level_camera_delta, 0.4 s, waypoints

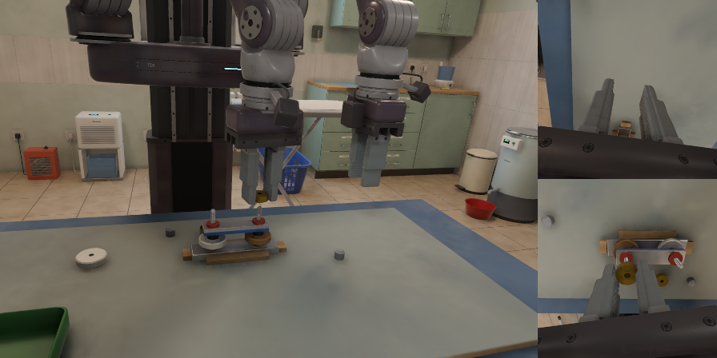R -1 201 497, -1 100 0, -89 -1 -45, 24. L 164 187 563, 0 100 0, 25 0 -97, 33. Base. Camera 308, 2 34 94, 100 -6 0

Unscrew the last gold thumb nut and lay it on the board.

R447493506500609500497 L500500500 B500500500
